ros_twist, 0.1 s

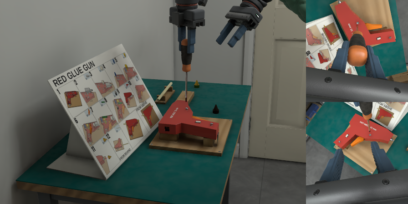R 563 0 289, 55 45 -70, 60 -80 -5, 50. L 682 47 278, 1 -1 -100, -72 69 -1, 29. Base. Camera 574 1326 594, 16 -92 -36, -99 -16 -3

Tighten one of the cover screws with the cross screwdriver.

right_twist: {linear: {x: 0.000, y: 0.000, z: 0.000}, angular: {x: 0.00, y: 0.00, z: 0.00}}
right_gripper: {position: 0.050}
left_twist: {linear: {x: 0.003, y: 0.001, z: -0.045}, angular: {x: -0.04, y: 0.01, z: 0.01}}
left_gripper: {position: 0.016}
cmd_vel: {linear: {x: 0.000, y: 0.000}, angular: {z: 0.00}}
